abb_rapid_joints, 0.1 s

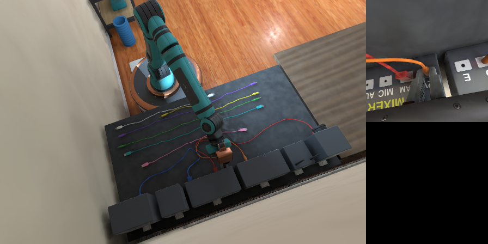R joints -33 11 107 -36 16 43, 782 416 50, 71 26 -65, -35 94 -1, 11. Camera 1003 342 1133, -38 -11 -92, -3 99 -11
MoveAbsJ [-32.5,10.9,106.9,-36.1,16.1,42.6], vmax, fine, tool0;
g_MoveTo 10.7;

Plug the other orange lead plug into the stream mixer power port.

MoveAbsJ [-32.6,11.0,106.9,-35.9,16.2,42.4], vmax, fine, tool0;
g_MoveTo 27.7;
